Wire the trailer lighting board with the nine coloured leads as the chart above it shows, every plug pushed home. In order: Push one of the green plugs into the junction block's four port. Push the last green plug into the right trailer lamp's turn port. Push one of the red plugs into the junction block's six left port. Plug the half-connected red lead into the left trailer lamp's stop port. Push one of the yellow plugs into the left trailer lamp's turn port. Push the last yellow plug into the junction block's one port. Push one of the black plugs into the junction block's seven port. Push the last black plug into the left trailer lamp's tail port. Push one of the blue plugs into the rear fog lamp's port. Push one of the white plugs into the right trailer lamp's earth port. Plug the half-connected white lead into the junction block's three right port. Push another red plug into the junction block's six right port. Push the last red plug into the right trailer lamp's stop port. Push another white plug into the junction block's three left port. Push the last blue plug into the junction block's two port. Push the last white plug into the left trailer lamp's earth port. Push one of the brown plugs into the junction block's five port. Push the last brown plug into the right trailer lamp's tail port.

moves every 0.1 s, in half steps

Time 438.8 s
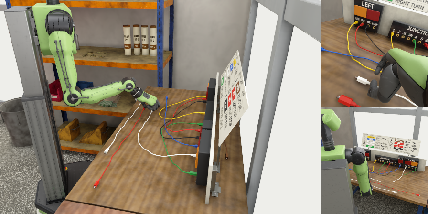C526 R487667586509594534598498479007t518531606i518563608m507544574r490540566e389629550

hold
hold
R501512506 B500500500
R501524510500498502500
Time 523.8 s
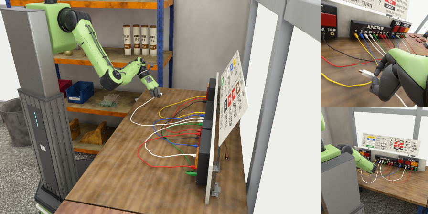C526 R496653597524597506546494411000t517539606i519556608m507545563r490543555e441608551

R503504502 B553498448
B560497441
B563497436
B561497436
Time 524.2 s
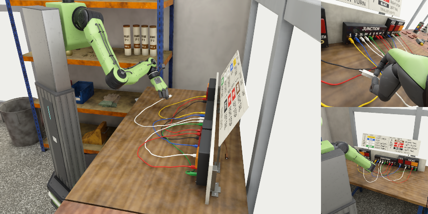C526 R510653591525597501530494405000t517539606i519556608m507545563r490543555e447608555

B556497442
B548498449
B538498461
B524499475
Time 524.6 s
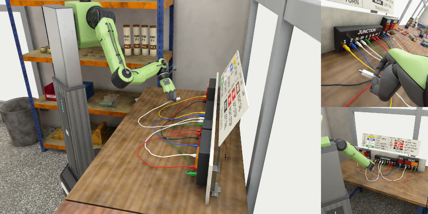C526 R520654584524597498515494401000t517539606i519556608m507545563r490543555e452608558

B510500490
R498496500
hold
hold
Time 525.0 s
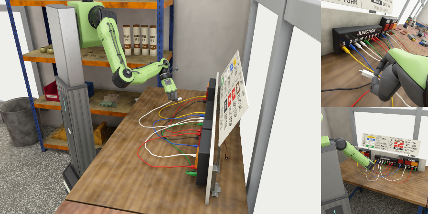C526 R521653583525597497514494401000t517539606i519556608m507545563r490543555e453608559

hold
hold
hold
hold
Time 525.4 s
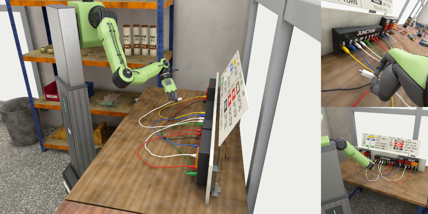C526 R521653583524597497514494401000t517539606i519556608m507545563r490543555e453608558

R512500510504508499500 B500500500
R533504522508518499500
R557508534512526500500
R574510542516530499500
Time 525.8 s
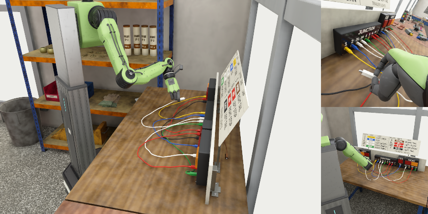C526 R528654587525597500502499400000t517539606i519556608m507545563r490543555e458612567

R584518543518532501500t501506497i501494497
R584526539517534505500t501507497i501493496
R572532529513532508500t502508496i502492496
R556534518510528510500t502509495i502491495
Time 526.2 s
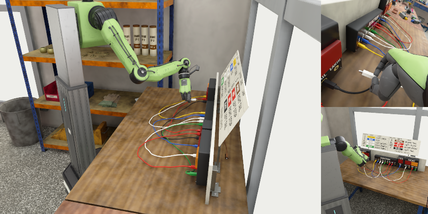C526 R545659596522597506478510403000t517540606i519555608m507545563r490543555e473612587

R535530506507520507500t502510494i502490494
R518522501503514505500t502512493i502489493
R506512499
Rt501508496i501492496
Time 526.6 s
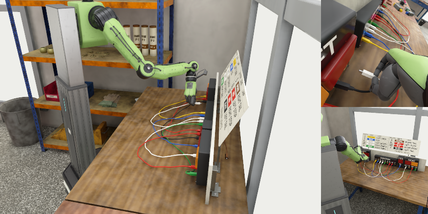C526 R550664597518598507467513406000t517540605i519555607m507545563r490543555e480610594

R500500500500500500500t501505498i501495498
hold
hold
Ri501494497
hold
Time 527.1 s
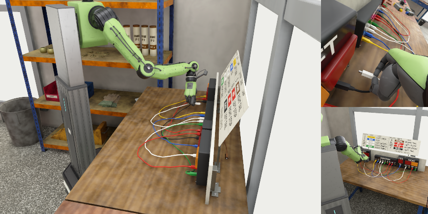C526 R550665597518598507467513406000t517539606i519555608m507545563r490543555e480610594

hold
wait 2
R513500498502500502500
R525500496
R531498495503502505500
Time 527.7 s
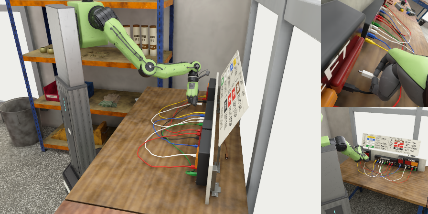C526 R553665596517598508467513407000t517539606i519555608m507545563r490543555e482608596

R527498495503502505500
R521498496
R515498497502500498500
R511498498
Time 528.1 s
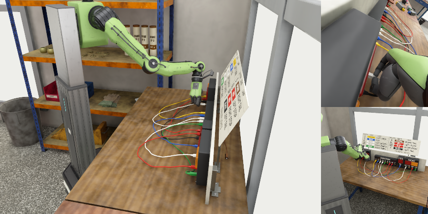C526 R557664595515598510466515407000t517539606i519555608m507545563r490543555e487604598

R513498498
hold
R504500499500500500500t501506497i501494496
Rt502508496i502492496
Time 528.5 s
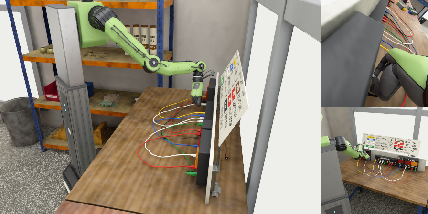C526 R558664595515598511466515407000t517539606i519555608m507545563r490543555e488603599

Rt502509495i502491495
R504498501t502511494i502490494
R511498498500500498500t503512493i502488493
R519498497503500496500
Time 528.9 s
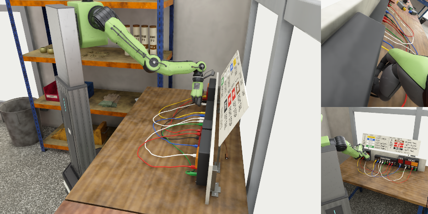C526 R559664595516598511466516407000t516540606i519555608m507545563r490543555e488603599

R523496496t503512493
R523496494503500496500
R519496493
R517496495
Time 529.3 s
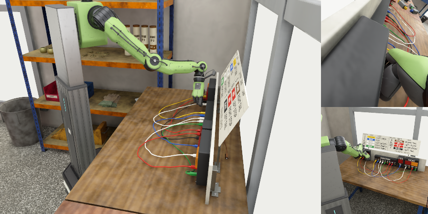C526 R561664595517598512466517408000t515540606i519555608m507545563r490543555e490601600

hold
hold
R509498497500498500500
R502500500500498502500
R500502500t504508495i502492495m500499502r500499502
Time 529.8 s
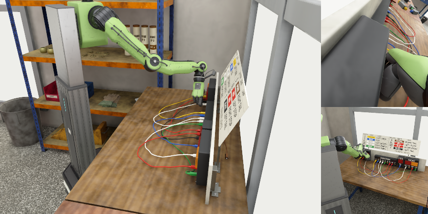C526 R560664595516598512466517407000t515540606i519555608m507545563r490543556e489601600

R498502502500500502500t503500498i501499498m500499506r500499505
Rt502495500i499505500m500498508r500499507
Rt502494500i499506500m499499508r500500507
R500500500t501494501m499500506r500499505
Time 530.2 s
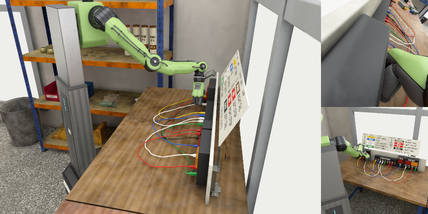C526 R560665595516598512466516407001t518535606i518560608m506543572r490542563e489602600

Rm500500502r500499504
R498498500t500499500m500501502
R496490501498496500500t500501500i500499500
R489480502496492497500
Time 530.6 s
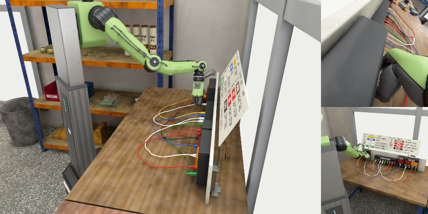C526 R560663595516598511468516407004t518533606i518561608m506544574r490541566e489602599

R479468504495488495500
R470458507493484493500
R459454511492478490500
R449456513492472488500
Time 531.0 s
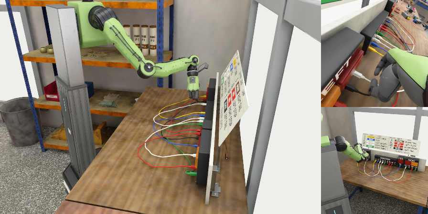C526 R553654597520598508482512402003t518534606i518560608m506544574r490541566e481608591

R440458516494468487500
R434462519495466485500
R429466520497464485500
R427472520499464486500
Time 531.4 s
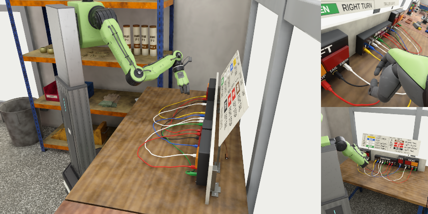C526 R539646600529595511508509401003t518534606i518560608m506544574r490541566e467613577

R442480516500470488500
R461488511502478490500
R482494507501488496500
hold
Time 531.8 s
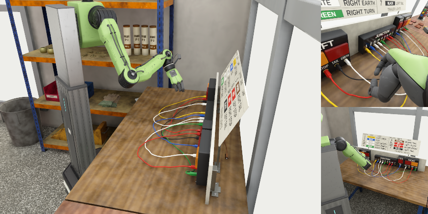C526 R532644602532593515522508403003t518534606i518560608m506544574r490541566e459612568

R500502502
R500502502500500500500
hold
Ri500500501
Rt512505502i499506505m500499504r500499501
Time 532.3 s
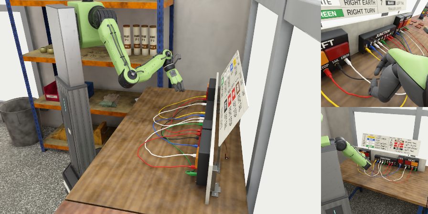C526 R532644602532593515522508403003t518534606i518560608m506544574r490541566e459612569

Rt533521500i497538511m499509530r499500518
Rt544537489i503566500m497551551r497523546
Rt535550475i508569485m497596531r494574547
Rt509551467i508541483m499595499r493600513
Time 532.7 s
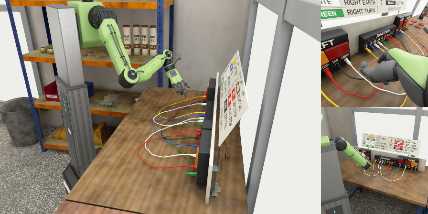C526 R532644602532593515522508403025t564567599i520623612m504591627r487564614e459612569

Rt493536475i506515489r495580485
Rt491518487i503507493r498537479
Rt494507496m501508492r500511490
R500496502t496503499i501504496m501506494
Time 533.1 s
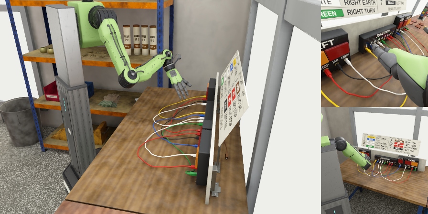C526 R532644602532593515522508403028t559603574i526642598m504649606r482643599e459612569

R498484510503496496500t496501500
R497470520506492491500
R490452531508488487500t499500501
R488438543509484483500
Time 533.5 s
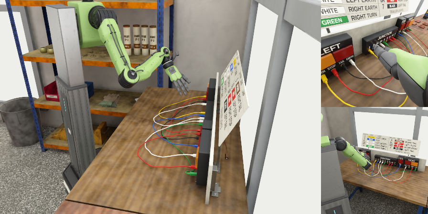C526 R531638606537591520528510404029t555604574i526643597m505654601r483645598e459612568

R486430546511482482500
R485428548512482480500
R482430546514482480500t501500500
R479436541513484482500
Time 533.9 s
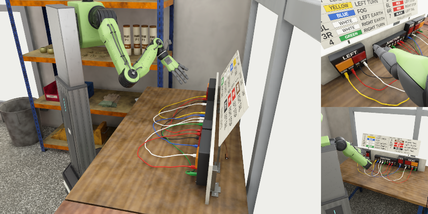C526 R528623616546583533542513410030t556604574i526643597m505654601r483645598e460611567

R480450531511486486500
R484464524508490491500
R492482513t498501500
R497494506502498498500
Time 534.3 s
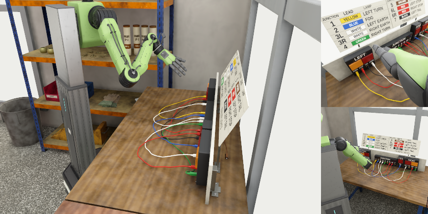C526 R525614622549577541549514414030t557603574i526643597m505654601r483645598e460611567

hold
R500502500500500500500t501500500
hold
R500508500e500508500
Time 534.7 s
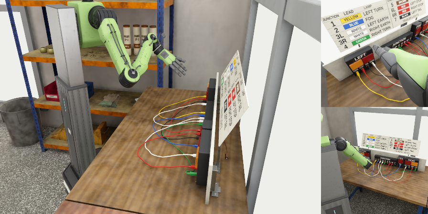C526 R525614622549577541549515414030t557604574i526643597m505654601r483645598e460610566

R500518500t499500500e500520500
R500524500t498501500e500524500
R500514500e502518502
R500504502t499500500
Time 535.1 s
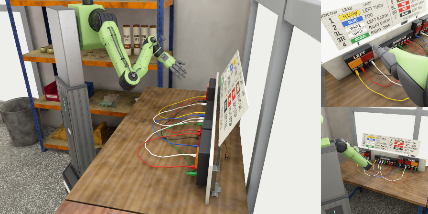C526 R525618622549577541549514414029t556604574i526643597m505654601r483645598e460614566

hold
hold
hold
B500500499
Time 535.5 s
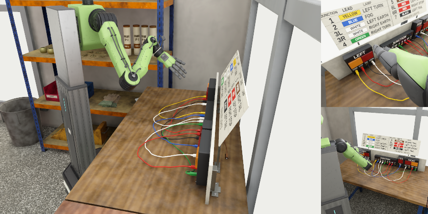C526 R525618622549577541549515414030t556603574i526643597m505654601r483645598e460614567

B500500492
Rt500501500 B500500481
R498500498 B500500468
B500500457
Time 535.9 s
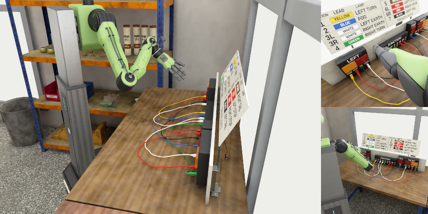C526 R524618613552577538543514411030t556604574i526643597m505654601r483645598e457614563

B500500446
B500500438
B500500431
B500500426
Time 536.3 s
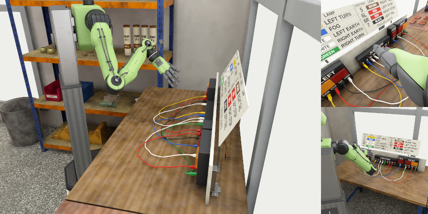C526 R517618588558577527526514405029t556604574i526643597m505654601r483645598e443614552

R500500498 B500500422
B500500420
B500500420
B500500423
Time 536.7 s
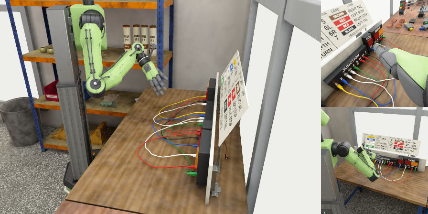C526 R503618559563577513503514401029t556604574i526643597m505654601r483645598e422614541

B500500426
B500500433
B500500440
B500500450
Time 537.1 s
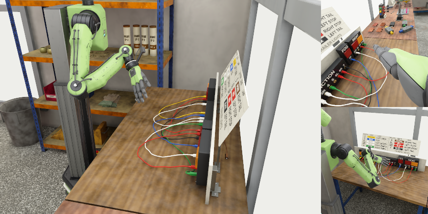C526 R486618538564577501484514402029t556604574i526643597m505654601r483645598e403614536

R501498502 B500500460
B500500472
B500500483
R503500501 B502500494
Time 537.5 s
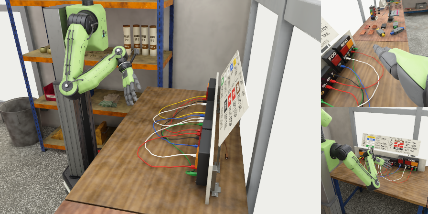C526 R479618531564577496477514404029t556604574i526643597m505654601r483645598e394614535

B512500500
B528500502
B543500501
B553500501
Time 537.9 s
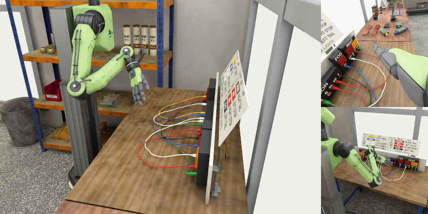C526 R492618529564577496477515404029t556604574i526643597m505654601r483645598e404614534

B556500501
B551500500
B541500500
B527500500
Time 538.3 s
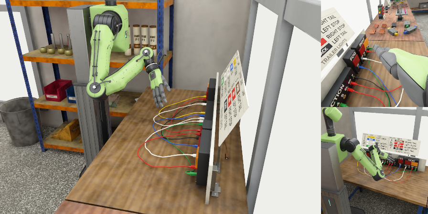C526 R513618526564577496477514404029t556604574i526643597m505654601r483645598e426614531

B511500501
B501500505
B499500514
R497498502 B499500525
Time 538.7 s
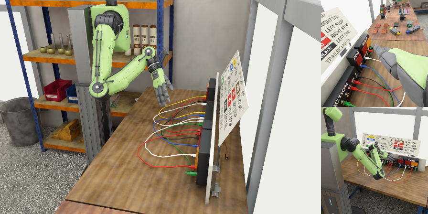C526 R516618529564577498480515403029t556604574i526643597m505654601r483645598e430614531

B500500535
R505502501 B500500543
B501500551
B500500559
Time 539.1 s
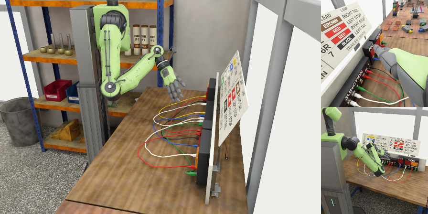C526 R529618542564577507493515401029t556604574i526643597m505654601r483645598e442615533

R501498502 B500500565
B500500571
B500500576
B500500580
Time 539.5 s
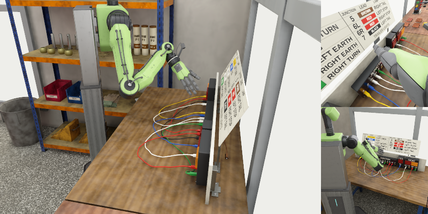C526 R545618567561577520514515402029t556604574i526643597m505654601r483645598e462615539

B500500582
R500500502500498500500 B500500583
B500500583
R500500500500500500500 B500500583
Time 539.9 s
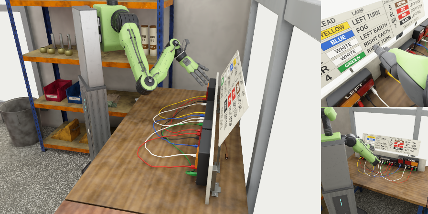C526 R557618599554577535538515409029t556604574i526643597m505654601r483645598e482615551

R498500500 B500500580
B500500576
B500500571
B500500566
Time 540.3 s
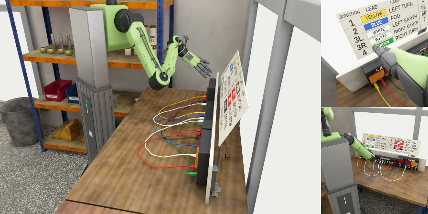C526 R560618629545577545557515419029t556604574i526643597m505654601r483645598e498615567

B500500560
B500500552
B500500544
B500500535
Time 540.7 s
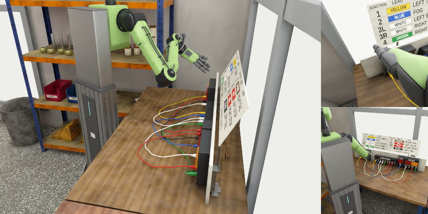C526 R558618650538577552568515428029t556604574i526643597m505654601r483645598e507615579

R501500498 B500500526
B500500516
R499500497
hold
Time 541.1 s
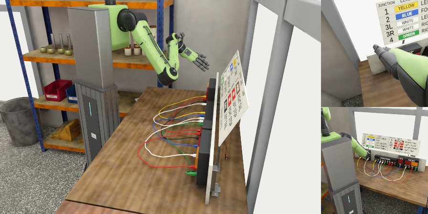C526 R557618655536577553571514431029t556604574i526643597m505654601r483645598e510614584

hold
hold
hold
R501500521507502503500
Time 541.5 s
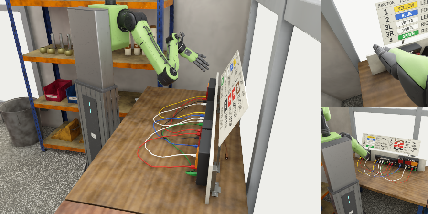C526 R557618655536577553571515431029t556604574i526643597m505654601r483645598e510614583

R505502540514504507500
R514506562518506513500
R522512578519506516500
R532520585515508520500
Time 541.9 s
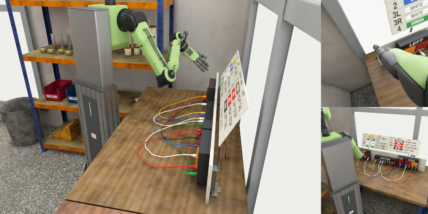C526 R560620669531573562566531431029t556604574i526643597m505654601r483645598e508621599

R539528579509508522500
R547534574504508524500
R554540566499510524500
R559542557495510524500
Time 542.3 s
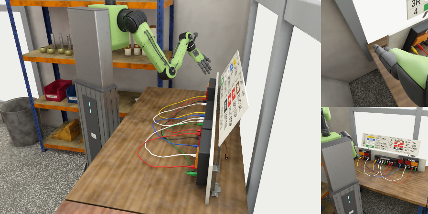C526 R571628684521576561554543428029t556604574i526643597m505654601r483645598e510621620

R563542548490508524500
R564538538489508523500
R562536528490510522500
R560534518488510521500
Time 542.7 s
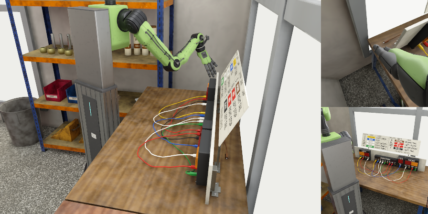C526 R583636692511584554541545421029t556604574i526643597m505654601r483645598e518613636

R555530511488508521500
R547526507490508520500
R541526502490508520500
R534526499490508520500
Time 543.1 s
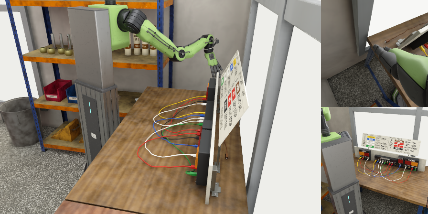C526 R593642694500588547530545416029t556604574i526643597m505654601r483645598e526601647

R524524496493508519500
R514526494493506519500
R504526491494506517500
R498520490496504513500
